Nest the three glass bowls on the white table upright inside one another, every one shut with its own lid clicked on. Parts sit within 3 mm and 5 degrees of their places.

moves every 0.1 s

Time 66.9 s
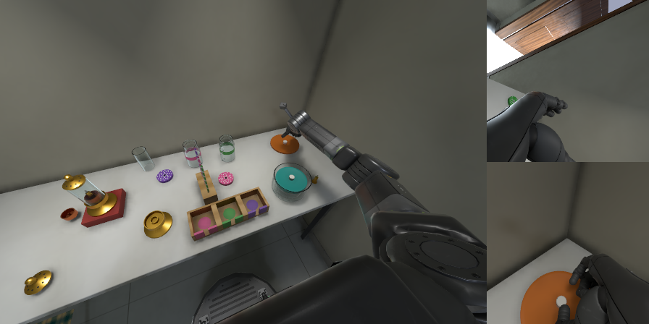C548 R559636423470590533576501565020t517523607i517571608m506544574r490540566l479540559e586588317 L355542233489482598597477507096t515512623i521394624m504394625r487393622l472396602e406621191 E480546

R503540516502509500500
R502532508
R501520502
R501510500
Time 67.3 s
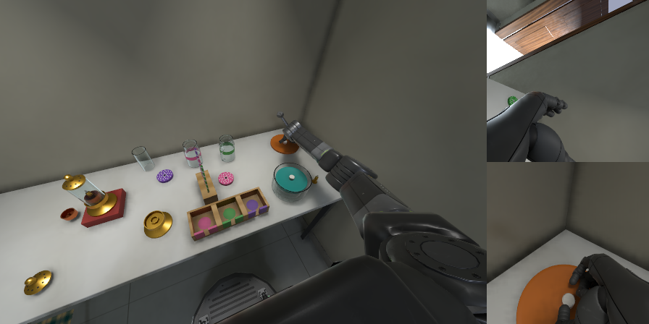C548 R559647426472589536579500561020t517523607i517571608m506544574r490540566l479540559e576592319 L355543233489482598597476507096t515512623i521394624m504394625r487393622l472396602e406621191 E480546

hold
R501499500500500500500
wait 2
R500500500
hold
R501500500
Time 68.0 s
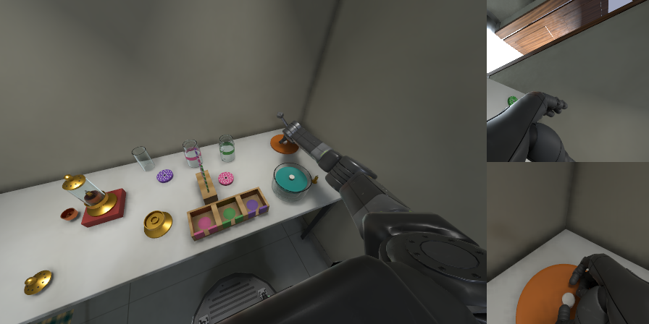C548 R559647426472589536579500561020t517523607i517571608m506544574r490540566l479540559e576592319 L355543233489482598597477507096t515512623i521394624m504394625r487393622l472396602e406621191 E480546

R501500500
hold
hold
R500504500
R500509499
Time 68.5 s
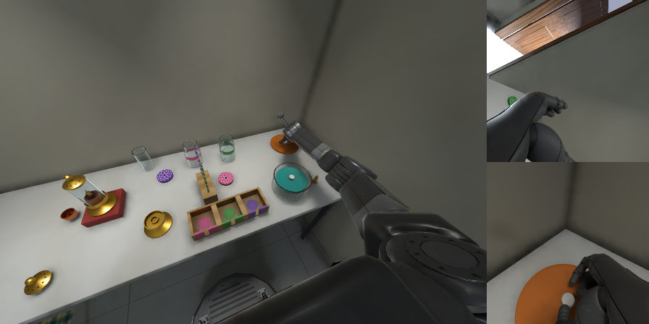C548 R559648426472589536579500561020t517523607i517571608m506544574r490540566l479540559e576592319 L355543233489482598597477507096t515512623i521394624m504394625r487393622l472396602e406621191 E480546

R500512499
R500510500
hold
R500502500
